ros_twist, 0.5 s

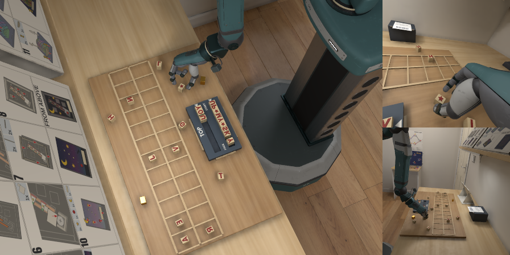R 513 -73 50, 28 31 -91, 74 -67 1, 20, tips 15 23 125, 15 71 126, 7 44 74. Base. Camera 753 526 1206, -17 -35 -92, -92 38 2

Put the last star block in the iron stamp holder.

twist: {linear: {x: 0.003, y: 0.003, z: 0.012}, angular: {x: -0.74, y: 0.35, z: 1.03}}
gripper: {position: 0.020}
thumb: {thumb_x: 0.000, thumb_y: 0.000, thumb_z: 0.000}
index: {index_x: 0.000, index_y: 0.000, index_z: 0.000}
middle: {middle_x: 0.000, middle_y: 0.000, middle_z: 0.000}
cmd_vel: {linear: {x: 0.000, y: 0.000}, angular: {z: 0.000}}
